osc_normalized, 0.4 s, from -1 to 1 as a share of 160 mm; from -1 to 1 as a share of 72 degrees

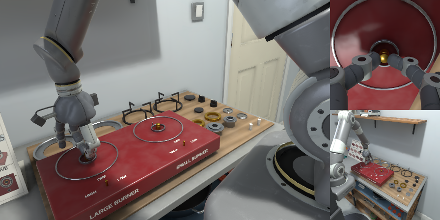R 577 118 929, 0 0 -100, 100 -1 0, 9, tips 0 -19 175, 30 94 176, 0 14 177, -30 95 176. Base. Camera 46 322 1289, 64 -64 -43, -73 -68 -6

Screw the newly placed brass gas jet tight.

[-0.003, -0.001, 0.000, 0.000, -0.002, -0.685, 1.00, 0.000, 0.000, 0.000, 0.000, 0.000, 0.000, 0.000, 0.000, 0.000, 0.000, 0.000, 0.000, 0.000, 0.000, 0.000]
